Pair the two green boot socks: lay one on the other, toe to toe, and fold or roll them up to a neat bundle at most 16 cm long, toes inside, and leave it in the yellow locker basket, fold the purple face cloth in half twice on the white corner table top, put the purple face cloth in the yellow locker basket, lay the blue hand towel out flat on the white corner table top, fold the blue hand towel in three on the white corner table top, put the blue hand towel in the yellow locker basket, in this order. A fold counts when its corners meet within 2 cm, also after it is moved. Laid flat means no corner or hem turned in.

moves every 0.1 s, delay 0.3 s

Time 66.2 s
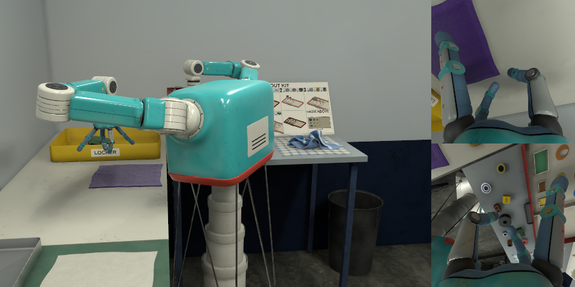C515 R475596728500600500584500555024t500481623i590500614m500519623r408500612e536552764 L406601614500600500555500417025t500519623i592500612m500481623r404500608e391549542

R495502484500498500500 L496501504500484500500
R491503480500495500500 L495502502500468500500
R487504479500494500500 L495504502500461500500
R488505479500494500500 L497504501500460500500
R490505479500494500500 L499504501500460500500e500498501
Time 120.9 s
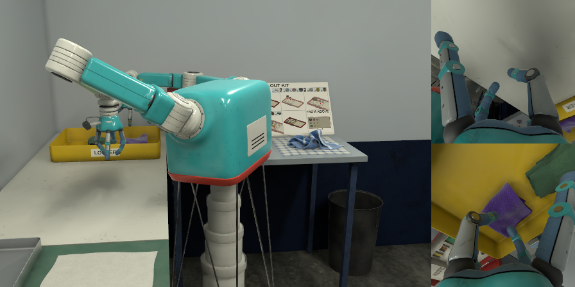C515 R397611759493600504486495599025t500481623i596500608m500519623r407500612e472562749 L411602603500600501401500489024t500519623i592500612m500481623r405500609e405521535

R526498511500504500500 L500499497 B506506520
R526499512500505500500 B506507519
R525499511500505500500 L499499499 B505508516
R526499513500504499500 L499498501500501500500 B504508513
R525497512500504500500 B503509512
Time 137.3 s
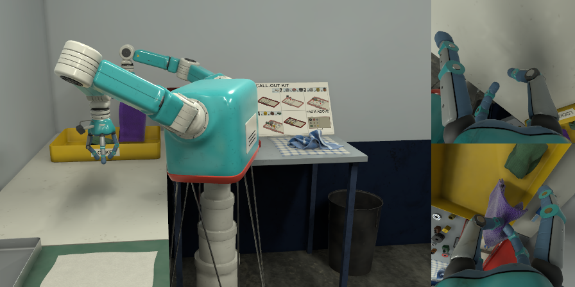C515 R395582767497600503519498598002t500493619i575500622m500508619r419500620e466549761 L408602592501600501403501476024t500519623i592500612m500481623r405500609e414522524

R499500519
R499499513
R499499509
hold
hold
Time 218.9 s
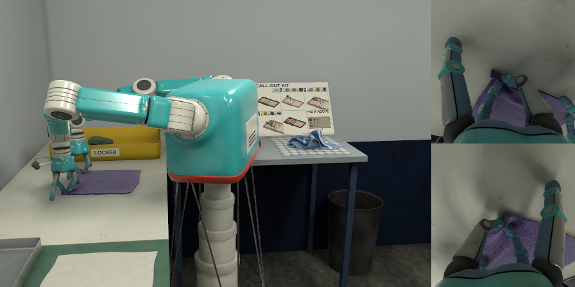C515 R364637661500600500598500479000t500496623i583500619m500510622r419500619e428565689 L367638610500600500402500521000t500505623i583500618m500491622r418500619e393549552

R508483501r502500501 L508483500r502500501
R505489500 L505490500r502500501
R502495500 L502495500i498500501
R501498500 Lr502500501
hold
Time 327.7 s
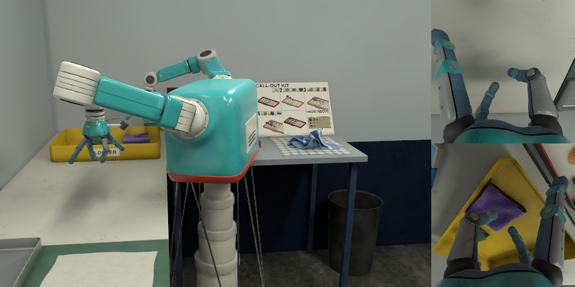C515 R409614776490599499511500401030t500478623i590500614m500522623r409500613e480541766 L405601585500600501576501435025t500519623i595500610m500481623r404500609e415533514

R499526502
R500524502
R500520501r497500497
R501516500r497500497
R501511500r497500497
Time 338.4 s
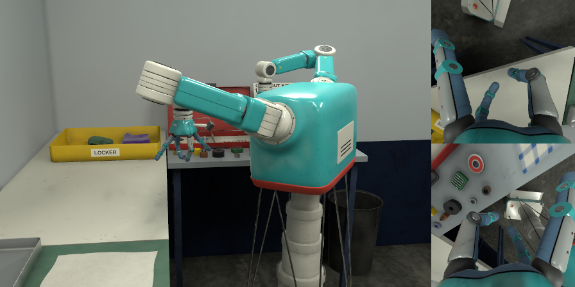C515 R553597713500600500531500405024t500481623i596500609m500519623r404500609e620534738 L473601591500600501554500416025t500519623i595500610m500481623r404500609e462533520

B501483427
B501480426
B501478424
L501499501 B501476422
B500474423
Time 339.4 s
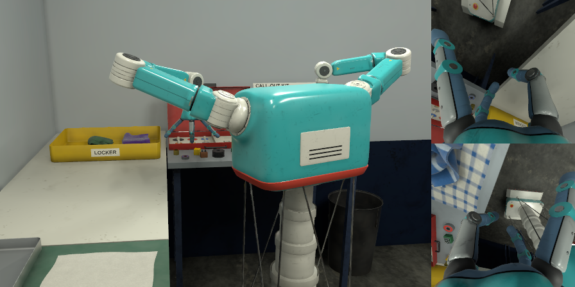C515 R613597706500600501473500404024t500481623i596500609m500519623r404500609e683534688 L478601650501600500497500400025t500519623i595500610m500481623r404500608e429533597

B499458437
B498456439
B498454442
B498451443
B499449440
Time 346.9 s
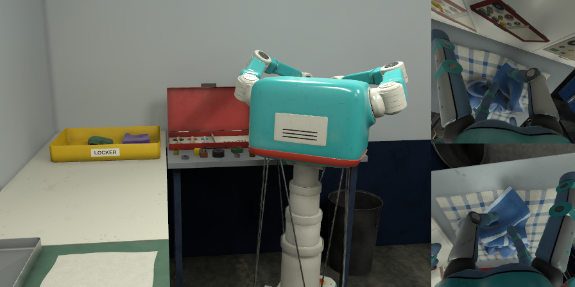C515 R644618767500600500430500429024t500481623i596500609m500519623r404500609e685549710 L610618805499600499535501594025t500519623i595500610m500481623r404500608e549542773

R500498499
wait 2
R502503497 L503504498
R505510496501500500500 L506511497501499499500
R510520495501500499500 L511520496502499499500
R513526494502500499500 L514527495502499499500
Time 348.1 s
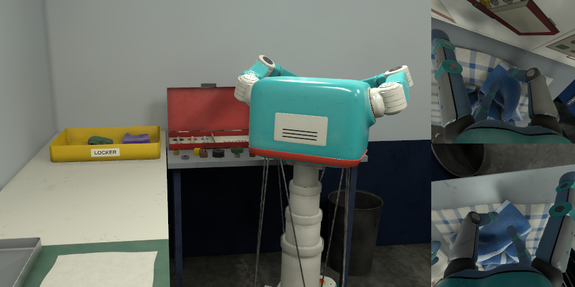C515 R649629765501600502430502429024t500481623i596500609m500519623r404500609e689554708 L616630803501600502534498594025t500519623i595500610m500481623r404500608e554549773

L500500499
hold
hold
hold
R500499499 L500499499
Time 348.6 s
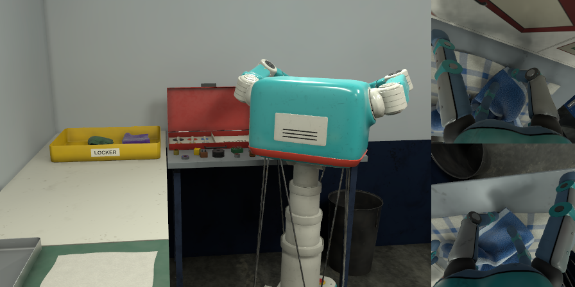C515 R650635764502600503430503429024t500481623i596500609m500519623r404500609e690557708 L617636803501600503534497594025t500519623i595500610m500481623r404500608e556552773

R500501499 L500500499
R500502500 L500502499
R500502500 L499502499
R500501499 L499501499
R499501499 L499501500
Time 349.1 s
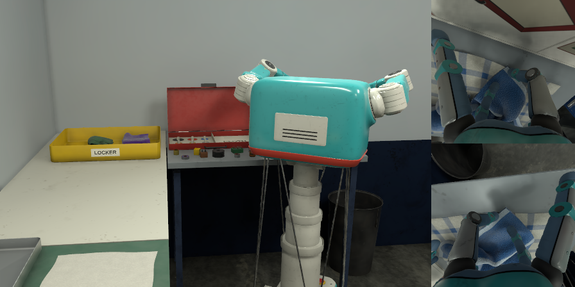C515 R650635764502600503430503429024t500481623i596500609m500519623r404500609e690557708 L617636803501600502534497594025t500519623i595500610m500481623r404500608e556553773

R499502499 L500501500
R500502500t500504500m500497500 L500501499t500496500i501500499m500504500
Rt500505500m500496500 L500501499t500495500m500505500
Rt500505500
R499500499t500505500m500496501 L499501500t500495500m500504500
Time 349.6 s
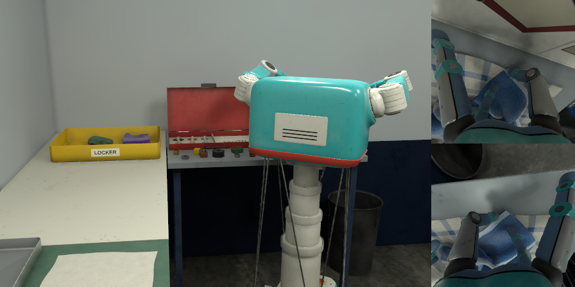C515 R650637764502600503430503429024t500481623i596500609m500519623r404500608e689558709 L617638803501600503534497594025t500519623i595500610m500481623r404500608e556554773

R499501499t500505500m500496501 Lt500495500m500504500
R500501499t500505500m500496501 L499501499
R500502500t500505500m500496501 Lt500495500m500504501
Rt500506500m500496501 L499502500t500495500
Rt500507499m500500501 Lt500495500m500503501
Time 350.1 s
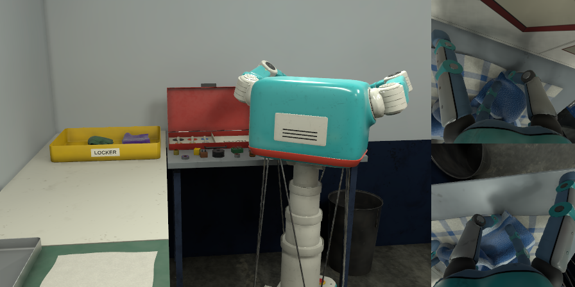C515 R650637764502600503430503429011t500488623i596500609m500513623r404500608e689558709 L617638803501600503534497594011t500513623i594500610m500488622r404500608e557554773

Rt500508496m500493497 Lt500495500m500504500
R501502499t500520487i497500503m500476484r504500503 Lt500494499m500500501
Rt500528477i495500504m500465469r505500504 L499502500t500493496m500508496
Rt500530474i495500504m500463463r505500504 Lt500481487i499500500m500525482r504500503
Ri495500504r505500504 L499501499t500472477i497500502m500537466r505500504
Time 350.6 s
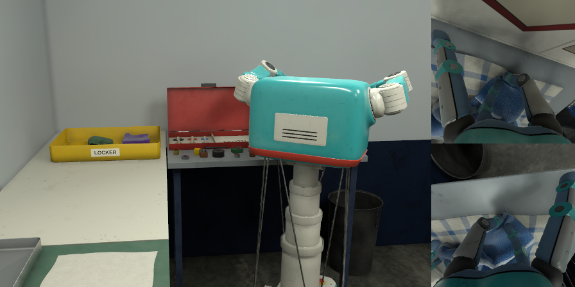C515 R650637764502600503430504429002t500492624i596500609m500508623r404500608e689558709 L617638803502600503534497594002t500508624i594500610m500491623r404500608e557554773

R500502499i495500504r505500504 Lt500470473i495500504m500539460r505500504
Ri495500504r505500504 L499501499t500470474i495500503m500539461r505500504
R500501499i494500504r506500504 Li497500502r505500504
Ri494500504r506500504 Li498500501r506500504
Ri495500503r506500504 L500502499r506500504
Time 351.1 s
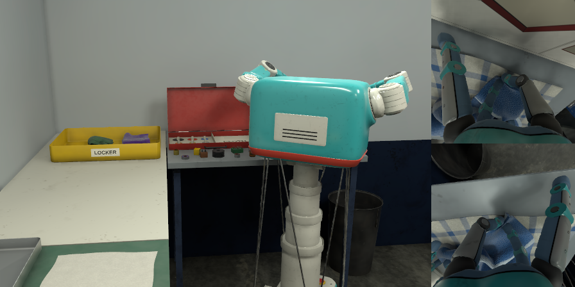C515 R650638764502600503430503429000t500494623i590500614m500507622r410500614e689559709 L617638803501600503534497594000t500505623i589500614m500492623r408500612e557554773

R500502499i495500503r506500503 Lr506500504
Rr506500503 Li502500498r506500503
Ri497500502r505500503 Lr506500503
Ri497500501r506500503 Lr506500503
Ri498500501 Lr505500502
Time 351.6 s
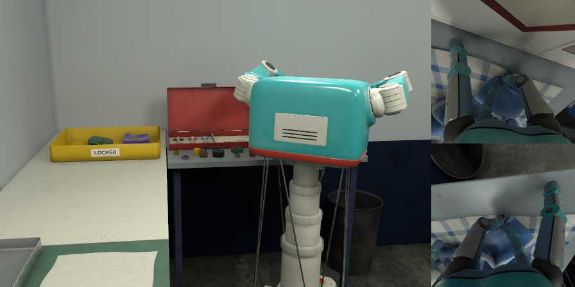C515 R650638764502600503430504429000t500494623i582500619m500507622r416500618e689559709 L617638803501600503534497594000t500505623i582500620m500492623r415500617e557554773

Lr504500502
R500502499i498500501r506500503
R500500499499500500500 L499499499
R500495499i499500500 L499494499
R500488499499500500500i499500500 L499488500499500500500
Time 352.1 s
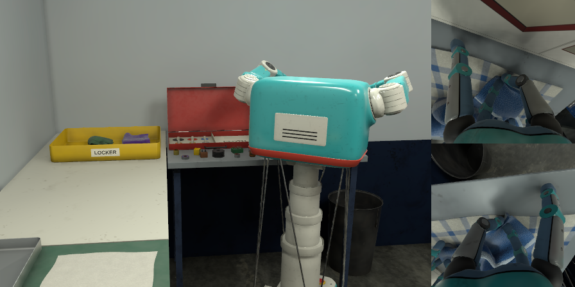C515 R650638764502600503430504429000t500494623i579500621m500507622r419500619e689559709 L617638803501600503534497594000t500505623i580500620m500492623r424500621e557554773

R500479499498500501500i499500500 L499480500498500500500
R500477500498500501500i498500501 L499478499498500501500
R500482500498500501500 L500483499
R500489499 L500490499
L500494500
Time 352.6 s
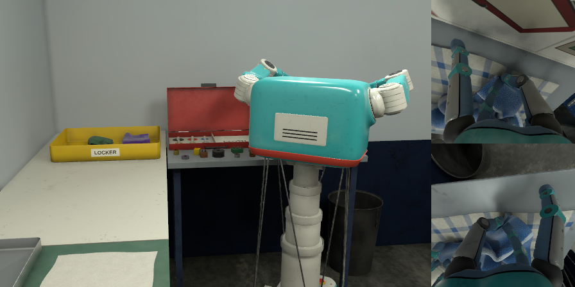C515 R650632764500600501430501429000t500494623i576500622m500507622r424500622e690555708 L617632803501600501534499594000t500505623i580500620m500492623r425500622e556551773

L499497499
hold
hold
R500491498 L499491499499500500500
R501482496500498500500 L498482497
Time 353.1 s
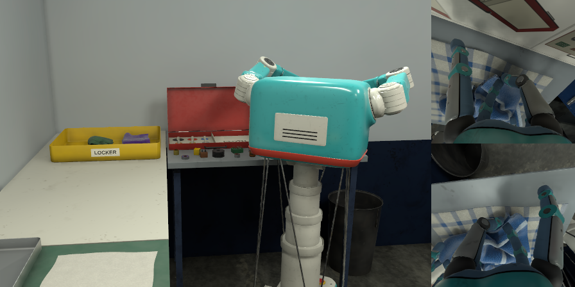C515 R650628764500600500430500428000t500494623i575500622m500507622r424500622e690554708 L617629803500600500534500594000t500505623i580500620m500492623r425500622e555549773

R502469494500497500500 L497468495500501500500
R503458492500496500500 L497456493500502500500
R504450491501495499500 L496449492500502500500
R505449489501494499500 L495448490501502500500
R505448488503494498500 L494448488504502499500
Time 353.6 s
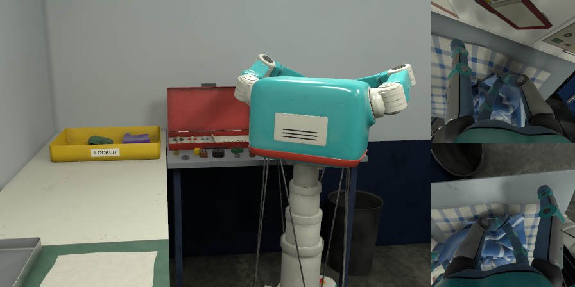C515 R651619763500600500432499426000t500494623i575500622m500507622r424500622e693547705 L616619801500600499535501594000t500505623i580500620m500492623r425500622e552542772

R505448487506494496500 L493448485507502497500
R505448486508493495500 L493448484509502496500e478463487
R505449485509493495500 L494449483509502496500e480466485
R506449486509494495500 L494449483508502496500e480470484
R506450486508495495500 L494449483508502496500e480473484
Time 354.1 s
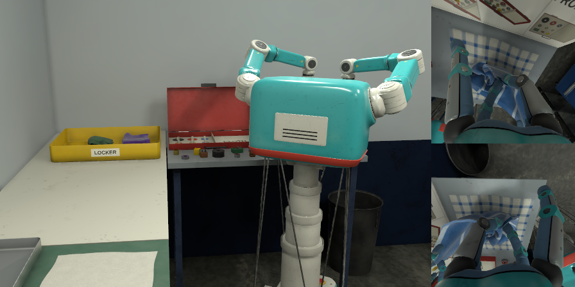C515 R653594758503600505440506420000t500494623i575500622m500507622r424500622e697534698 L614595796502600505538494592000t500505623i580500620m500492623r425500622e545528769

R505449486508495495500 L494448482508502496500e481474483
R505451486508496495500 L494450480508501496500e483476482
R505451487508497494500 L495451479509501496500
R504450487508498494500 L495451478509501496500
R503451487508499495500 L495451477508500496500
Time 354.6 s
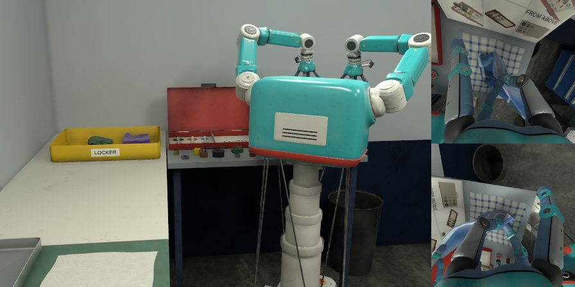C515 R657565750511597524451526417000t500494623i575500622m500507621r424500622e701517684 L610565787511597522541475588000t500505623i580500620m500493622r425500622e532509758

R503451487508499495500 L495451477508500496500
R504451487508499495500e495482479 L495451477509501496500
R504452488508498495500e495483479 L495452478509501496500
R504453488508498495500 L495453479508500497500
R503456489508499496500 L496456480507500497500e496485479
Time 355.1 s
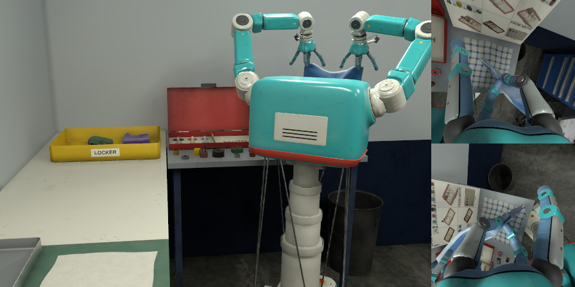C515 R659541744519591537457541420000t500494623i575500622m500507621r424500622e700508675 L608541776518591536539459583000t500506623i580500620m500493622r425500622e527500750

R503468491506499497500 L498467485506501497500m500538462
R501479494503499498500 L498478490504501498500
R500489498 L499489496m500536464
R500496500501500499500 Lm500534466
hold
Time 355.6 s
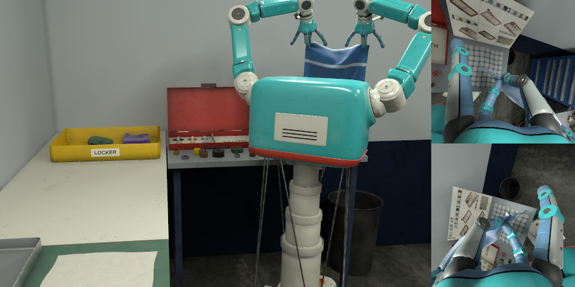C515 R661518738524583550462555426000t500494623i575500622m500506621r424500622e697501666 L606518766525584549537445575000t500506623i580500620m500495621r425500622e523493739

hold
L499499499
hold
hold
hold
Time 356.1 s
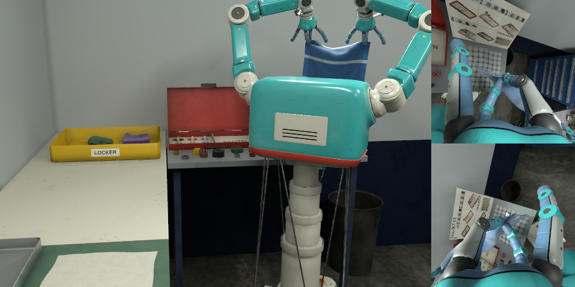C515 R662515738525582551464557426000t500494623i575500622m500506621r424500622e697500665 L606516765525583550537444574000t500506623i580500620m500497620r425500622e523492738

hold
hold
B500500503
B499500507
B498500514
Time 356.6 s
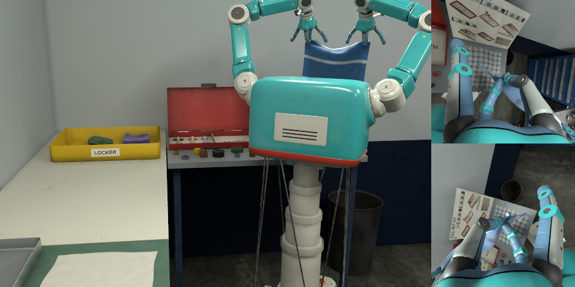C515 R662516738525582551464557426000t500494623i575500622m500506621r424500622e697500665 L606516765525583550537444574000t500506623i580500620m500497620r425500622e523492738

B497500521
R498498498500500500500 L498498498 B496501527
B496502531
B495503536
B494504541
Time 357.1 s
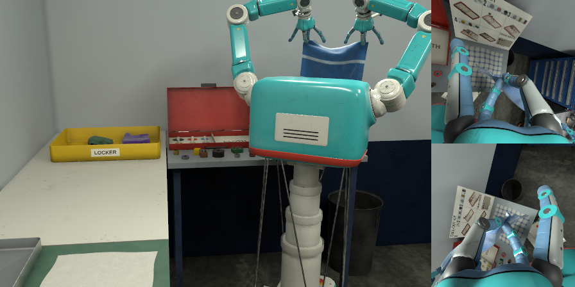C515 R659516739524582552466557425000t500494623i575500622m500506621r424500622e696500668 L603516765523583550534444576000t500506623i581500620m500497620r425500622e521492735

L500499499500499500500 B494505547
B493506552
R499499501 L499499500 B492507557
B492508565
B491509570
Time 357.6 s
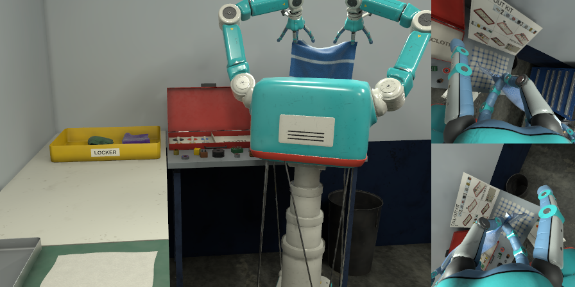C515 R647515745516582554477557421000t500494623i575500622m500506621r424500622e694500681 L588516762516583554523444580000t500505623i581500620m500497620r425500622e510492720

R499499500 L499499501 B489511572
B487513577
Lm500534465 B487515583
R499499500 B486517590
B485518594
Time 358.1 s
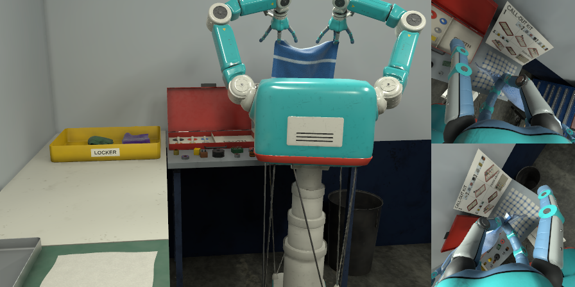C515 R630516751506582556492557418000t500494623i575500622m500506621r424500622e688500696 L569516757506583555508444583000t500505623i581500620m500497620r425500622e501492703

Rm500464464 L500499499 B485520599
B485523604
B486525606
B486526611
R500499500 B487528614
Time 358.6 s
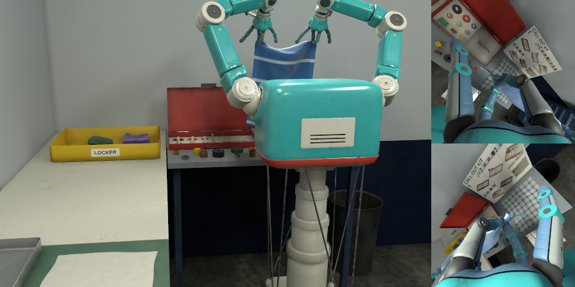C515 R606516754491582556512557419000t500494623i575500622m500506621r424500622e676500715 L545515744491583555487444582000t500505623i581500620m500496621r425500622e493492674

L500499499 B488531613
B489533614
B491535617
B493537617
R499499500 L498499500 B494538613
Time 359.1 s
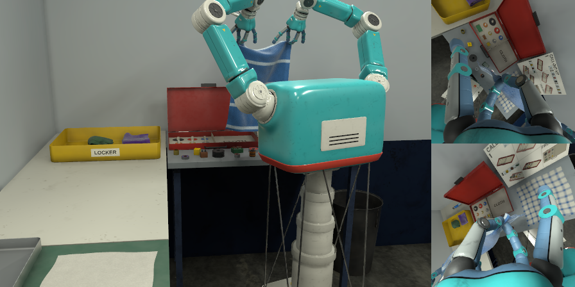C515 R577516748475582551536557426000t500494623i575500622m500506621r424500622e656500732 L522516721476583550463444574000t500504623i581500620m500496621r425500622e493492639

B493540607
B493542603
B493544604
B493546603
B493548597
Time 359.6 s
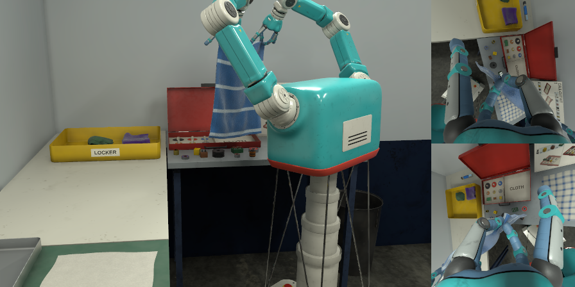C515 R548516735460582540558557442000t500494623i575500622m500506621r424500622e628500745 L504516691461583539441444558000t500504623i581500620m500496621r425500622e503493604

B493550591
B493552585
L500499500 B493555580
B493557575
B492559572
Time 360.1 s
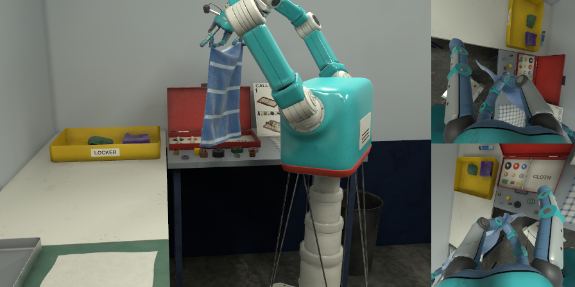C515 R525516716449582526573557462000t500494623i575500622m500506621r424500622e597500750 L497516660450583525426444537000t500504623i581500620m500496621r425500622e522493577

B493561563
B493563562
L500498500 B493564558
B494567541
B494568533
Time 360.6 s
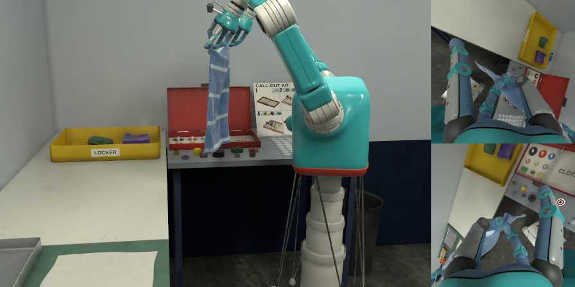C515 R511515696445582513580557481000t500494623i575500622m500506621r424500622e573500747 L497516636446583513419444518000t500504623i581500620m500496621r425500622e542493562

B493569535
B493571533
B493571537
L502498500 B494572531
R499500499 B496574507
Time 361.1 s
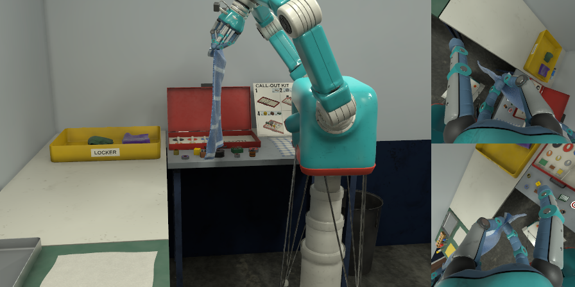C515 R503516683443582504582557494000t500494623i575500622m500506621r424500622e557500742 L499516621444583504417444505000t500505623i581500620m500496621r425500622e555492554

B496575489
B496575488
L504497502 B497574504
L501498498 B505572518
B519572495
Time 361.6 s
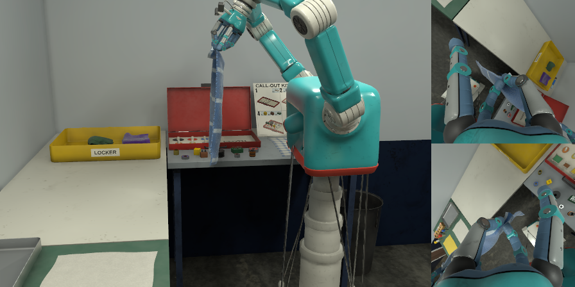C515 R499516674444583500583556501000t500494623i575500622m500506621r424500622e548500738 L500516612445583500417445498000t500505623i582500620m500496621r425500622e562493551

B529570483
R497500506 B536569484
R502498500 L502498500 B544569486
B552568487
B557567488
